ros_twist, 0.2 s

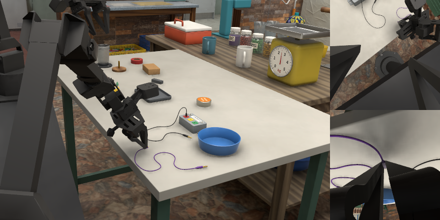R 383 -24 25, 53 2 -85, -13 99 -6, 4. L 310 175 294, 27 -39 -88, -69 -71 10, 66. Camera 102 -871 494, 34 86 -38, 93 -36 3

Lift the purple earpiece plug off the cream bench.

right_twist: {linear: {x: 0.009, y: -0.006, z: -0.019}, angular: {x: -0.01, y: -0.04, z: -0.57}}
right_gripper: {position: 0.000}
left_twist: {linear: {x: 0.000, y: 0.000, z: 0.000}, angular: {x: 0.00, y: 0.00, z: 0.00}}
left_gripper: {position: 0.066}
